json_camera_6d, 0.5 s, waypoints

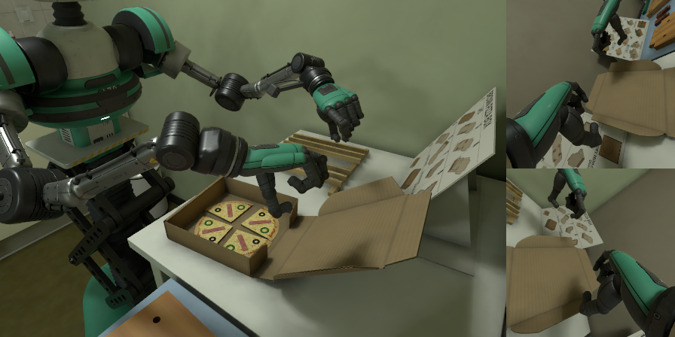R 86 51 510, 54 78 31, 80 -59 10, 30, tips 16 16 107, 16 78 108, 6 44 74, -10 40 66, -22 39 60. L 192 -53 679, 38 92 8, -1 -8 100, 29, tips 16 -16 107, 16 -77 107, 6 -43 75, -10 -40 66, -21 -39 60. Base. Camera 1317, -4 -86 -50
{"right": {"position": [0.086, 0.051, 0.510], "rotation": [-0.267, -0.195, 0.944, 0.799, -0.592, 0.104], "gripper": 0.030, "thumb": [0.016, 0.016, 0.107], "index": [0.016, 0.078, 0.108], "middle": [0.006, 0.044, 0.074], "ring": [-0.010, 0.040, 0.066], "little": [-0.022, 0.039, 0.060]}, "left": {"position": [0.192, -0.053, 0.679], "rotation": [-0.925, 0.379, 0.025, -0.008, -0.085, 0.996], "gripper": 0.029, "thumb": [0.016, -0.016, 0.107], "index": [0.016, -0.077, 0.107], "middle": [0.006, -0.043, 0.075], "ring": [-0.010, -0.040, 0.066], "little": [-0.021, -0.039, 0.060]}, "base": [0.000, 0.000, 0.000]}

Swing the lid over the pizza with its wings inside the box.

{"right": {"position": [0.081, 0.047, 0.510], "rotation": [0.046, -0.640, 0.767, 0.906, -0.297, -0.302], "gripper": 0.029, "thumb": [0.016, 0.016, 0.107], "index": [0.016, 0.078, 0.108], "middle": [0.006, 0.044, 0.074], "ring": [-0.010, 0.040, 0.067], "little": [-0.021, 0.039, 0.060]}, "left": {"position": [0.184, -0.053, 0.671], "rotation": [-0.859, 0.142, -0.491, -0.501, -0.039, 0.865], "gripper": 0.029, "thumb": [0.015, -0.017, 0.106], "index": [0.016, -0.078, 0.107], "middle": [0.006, -0.043, 0.075], "ring": [-0.010, -0.040, 0.066], "little": [-0.021, -0.039, 0.059]}, "base": [0.000, 0.000, 0.000]}
